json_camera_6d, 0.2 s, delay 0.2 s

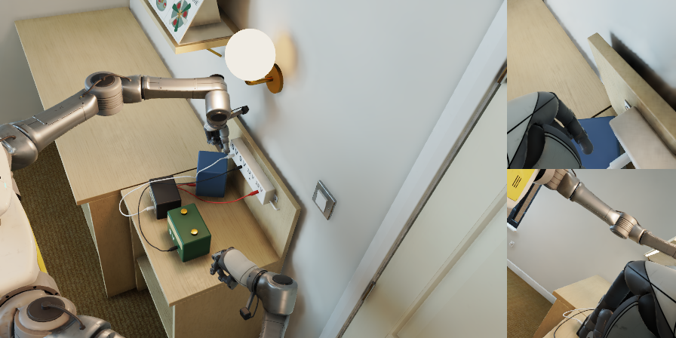R -107 280 1287, -51 33 80, -52 -85 3, 0, tips 22 48 87, 19 51 134, 6 47 80, -11 43 71. L -102 -67 1622, 18 83 52, 43 41 -80, 12, tips 16 -30 122, 18 -71 124, 7 -47 80, -11 -44 71. Base. Camera 2153, 13 -68 -73
{"right": {"position": [-0.107, 0.280, 1.287], "rotation": [-0.689, 0.399, -0.605, -0.520, -0.854, 0.028], "gripper": 0.000, "thumb": [0.022, 0.048, 0.087], "index": [0.019, 0.051, 0.134], "middle": [0.006, 0.047, 0.080], "ring": [-0.011, 0.043, 0.071]}, "left": {"position": [-0.102, -0.067, 1.622], "rotation": [0.882, -0.373, 0.287, 0.433, 0.407, -0.804], "gripper": 0.012, "thumb": [0.016, -0.030, 0.122], "index": [0.018, -0.071, 0.124], "middle": [0.007, -0.047, 0.080], "ring": [-0.011, -0.044, 0.071]}, "base": [0.000, 0.000, 0.000]}

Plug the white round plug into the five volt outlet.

{"right": {"position": [-0.107, 0.280, 1.287], "rotation": [-0.689, 0.399, -0.605, -0.520, -0.853, 0.029], "gripper": 0.000, "thumb": [0.022, 0.048, 0.087], "index": [0.018, 0.051, 0.135], "middle": [0.006, 0.047, 0.080], "ring": [-0.011, 0.043, 0.071]}, "left": {"position": [-0.155, -0.076, 1.590], "rotation": [0.932, -0.355, 0.073, 0.248, 0.476, -0.844], "gripper": 0.013, "thumb": [0.017, -0.030, 0.122], "index": [0.018, -0.071, 0.123], "middle": [0.007, -0.047, 0.080], "ring": [-0.011, -0.044, 0.070]}, "base": [0.000, 0.000, 0.000]}
